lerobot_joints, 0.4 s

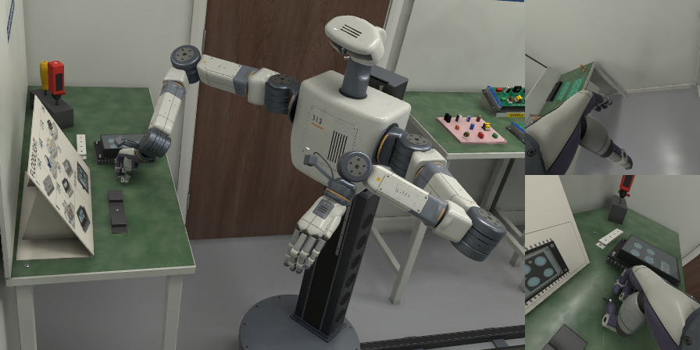R joints 82 82 -109 112 45 -91 160, 413 -547 -1, 29 -13 -95, -41 -91 0, 8, tips 17 30 106, 18 64 108, 6 43 75, -10 40 66, -22 39 59. L joints 90 57 -69 120 67 -90 59, 524 218 246, 0 0 -100, -100 0 0, 96, tips 15 12 123, 21 -106 124, 4 -106 125, -13 -107 122, -28 -104 102. Torso joints 683. Base. Camera 1523 749 1130, -70 -48 -53, -63 76 14
{"right_j1.pos": 81.8, "right_j2.pos": 82.3, "right_j3.pos": -109.2, "right_j4.pos": 111.8, "right_j5.pos": 45.2, "right_j6.pos": -90.6, "right_j7.pos": 159.6, "right_grip.pos": 9, "right_thumb_x.pos": 17.5, "right_thumb_y.pos": 30.1, "right_thumb_z.pos": 105.9, "right_index_x.pos": 18.1, "right_index_y.pos": 63.7, "right_index_z.pos": 107.6, "right_middle_x.pos": 6.2, "right_middle_y.pos": 43.4, "right_middle_z.pos": 74.6, "right_ring_x.pos": -10.1, "right_ring_y.pos": 40.3, "right_ring_z.pos": 66.2, "right_little_x.pos": -21.6, "right_little_y.pos": 39.0, "right_little_z.pos": 59.4, "left_j1.pos": 89.6, "left_j2.pos": 56.7, "left_j3.pos": -69.1, "left_j4.pos": 119.8, "left_j5.pos": 67.4, "left_j6.pos": -90.1, "left_j7.pos": 59.5, "left_grip.pos": 100, "left_thumb_x.pos": 15.0, "left_thumb_y.pos": 12.0, "left_thumb_z.pos": 123.1, "left_index_x.pos": 21.1, "left_index_y.pos": -105.7, "left_index_z.pos": 124.2, "left_middle_x.pos": 4.0, "left_middle_y.pos": -106.2, "left_middle_z.pos": 125.3, "left_ring_x.pos": -12.6, "left_ring_y.pos": -106.9, "left_ring_z.pos": 121.5, "left_little_x.pos": -28.1, "left_little_y.pos": -104.4, "left_little_z.pos": 102.2, "t1.pos": 682.8, "forward.pos": 0.0, "left.pos": 0.0, "turn_left.pos": 0.0}

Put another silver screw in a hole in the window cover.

{"right_j1.pos": 81.6, "right_j2.pos": 82.2, "right_j3.pos": -109.3, "right_j4.pos": 111.7, "right_j5.pos": 45.1, "right_j6.pos": -90.4, "right_j7.pos": 159.8, "right_grip.pos": 3, "right_thumb_x.pos": 17.5, "right_thumb_y.pos": 34.1, "right_thumb_z.pos": 105.9, "right_index_x.pos": 18.1, "right_index_y.pos": 58.7, "right_index_z.pos": 107.6, "right_middle_x.pos": 6.2, "right_middle_y.pos": 43.5, "right_middle_z.pos": 74.8, "right_ring_x.pos": -10.2, "right_ring_y.pos": 40.4, "right_ring_z.pos": 65.6, "right_little_x.pos": -21.3, "right_little_y.pos": 39.3, "right_little_z.pos": 59.9, "left_j1.pos": 89.6, "left_j2.pos": 56.7, "left_j3.pos": -69.1, "left_j4.pos": 119.9, "left_j5.pos": 67.4, "left_j6.pos": -90.1, "left_j7.pos": 59.5, "left_grip.pos": 100, "left_thumb_x.pos": 15.0, "left_thumb_y.pos": 12.0, "left_thumb_z.pos": 123.1, "left_index_x.pos": 21.1, "left_index_y.pos": -105.6, "left_index_z.pos": 124.2, "left_middle_x.pos": 4.0, "left_middle_y.pos": -106.2, "left_middle_z.pos": 125.3, "left_ring_x.pos": -12.6, "left_ring_y.pos": -106.9, "left_ring_z.pos": 121.5, "left_little_x.pos": -28.2, "left_little_y.pos": -104.4, "left_little_z.pos": 102.2, "t1.pos": 682.8, "forward.pos": 0.0, "left.pos": 0.0, "turn_left.pos": 0.0}
